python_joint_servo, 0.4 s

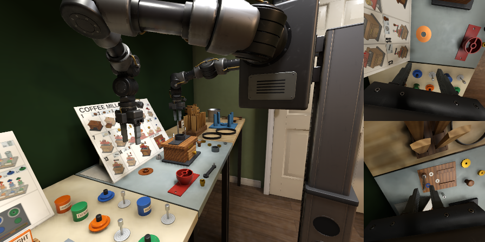R joints 93 3 -135 33 -64 39 30, 696 -234 1008, 0 0 -100, -99 -14 0, 26. L joints 107 39 -124 106 -64 6 -111, 509 310 1032, 0 0 -100, -100 -7 0, 63. Torso joints 855. Base. Camera -33 698 1227, 58 -79 -19, -81 -59 -4
right.servo_j([1.622, 0.049, -2.362, 0.579, -1.121, 0.672, 0.523])
right.gripper.move(0.026)
left.servo_j([1.866, 0.674, -2.167, 1.846, -1.122, 0.112, -1.941])
left.gripper.move(0.063)
torso.move(0.855)
base.move(0.000, 0.000, 0.000)

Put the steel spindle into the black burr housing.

right.servo_j([1.560, 0.025, -2.398, 0.516, -1.073, 0.689, 0.532])
left.servo_j([1.867, 0.675, -2.167, 1.849, -1.122, 0.111, -1.939])
